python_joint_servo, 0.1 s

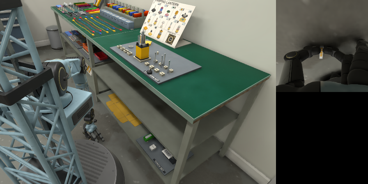R joints -27 107 -1 74 15 10 107, 457 209 6, -18 -6 -98, -8 -99 7, 4, tips 0 -16 158, 30 113 167, 0 12 161, -30 106 170. Torso joints 285. Camera -335 -523 1288, 75 27 -60, 36 -93 2
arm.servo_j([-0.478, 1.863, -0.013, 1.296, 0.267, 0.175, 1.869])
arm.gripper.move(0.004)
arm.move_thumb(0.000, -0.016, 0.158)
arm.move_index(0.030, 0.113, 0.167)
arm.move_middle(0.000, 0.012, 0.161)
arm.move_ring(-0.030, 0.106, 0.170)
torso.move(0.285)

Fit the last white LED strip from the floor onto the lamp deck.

arm.servo_j([-0.474, 1.856, -0.008, 1.312, 0.266, 0.158, 1.864])
arm.gripper.move(0.000)
arm.move_thumb(0.000, -0.012, 0.156)
arm.move_index(0.030, 0.108, 0.171)
arm.move_middle(0.000, 0.007, 0.158)
arm.move_ring(-0.030, 0.100, 0.174)
